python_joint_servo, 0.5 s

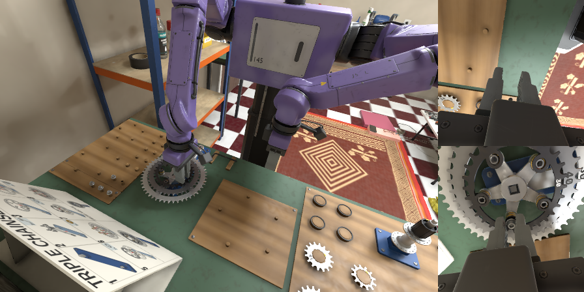R joints 126 -11 10 93 5 -37 121, 510 -141 71, 0 0 -100, -100 4 0, 15. L joints 113 35 54 125 -66 -71 13, 374 86 127, 0 0 -100, -100 -1 0, 24. Torso joints 818. Base. Camera 840 99 546, -70 -28 -65, -43 90 8
right.servo_j([2.194, -0.192, 0.173, 1.628, 0.086, -0.643, 2.104])
right.gripper.move(0.015)
left.servo_j([1.975, 0.609, 0.948, 2.179, -1.153, -1.245, 0.234])
left.gripper.move(0.024)
torso.move(0.818)
base.move(0.000, 0.000, 0.000)

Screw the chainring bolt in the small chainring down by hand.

right.servo_j([2.133, 0.039, 0.367, 1.629, -0.408, -0.731, 1.163])
left.servo_j([1.977, 0.611, 0.948, 2.181, -1.150, -1.246, 0.233])
torso.move(0.817)
